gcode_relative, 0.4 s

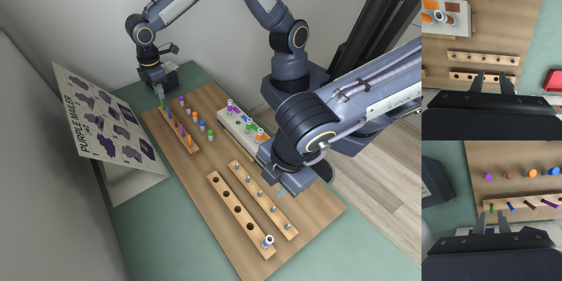R 560 -342 120, 0 0 -100, 6 100 0, 26. L 516 169 157, -1 0 -100, 6 100 0, 34. Camera 742 252 611, -33 -50 -80, -80 59 -4

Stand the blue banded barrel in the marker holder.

T1 G91 G1 X0.2 Y0.3 Z0.0
T2 G91 G1 X61.4 Y55.4 Z-14.7
